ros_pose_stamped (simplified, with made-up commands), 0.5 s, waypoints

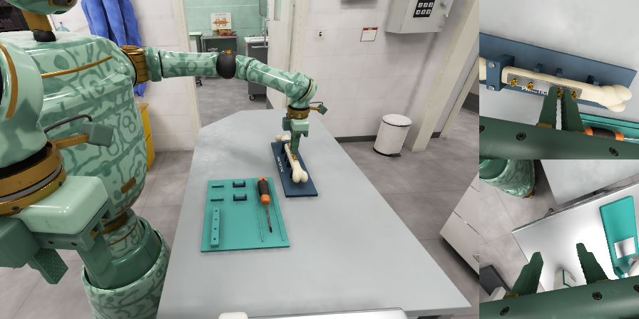R 410 -322 1101, 0 -1 -100, 98 21 0, 51. L 594 307 928, 0 0 -100, 32 -95 0, 8. Base. Camera 634 -413 1345, -26 80 -54, 95 29 -3
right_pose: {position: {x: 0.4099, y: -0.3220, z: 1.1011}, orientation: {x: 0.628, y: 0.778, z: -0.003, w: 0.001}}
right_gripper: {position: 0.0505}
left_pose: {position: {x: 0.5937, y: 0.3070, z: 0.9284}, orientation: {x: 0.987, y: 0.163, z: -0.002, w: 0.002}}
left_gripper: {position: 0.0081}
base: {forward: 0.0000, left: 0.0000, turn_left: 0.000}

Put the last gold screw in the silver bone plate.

right_pose: {position: {x: 0.4099, y: -0.3222, z: 1.1011}, orientation: {x: 0.628, y: 0.778, z: -0.003, w: 0.001}}
left_pose: {position: {x: 0.5938, y: 0.3077, z: 0.9225}, orientation: {x: 0.987, y: 0.164, z: -0.002, w: 0.002}}
left_gripper: {position: 0.0061}
base: {forward: -0.0001, left: 0.0000, turn_left: 0.000}
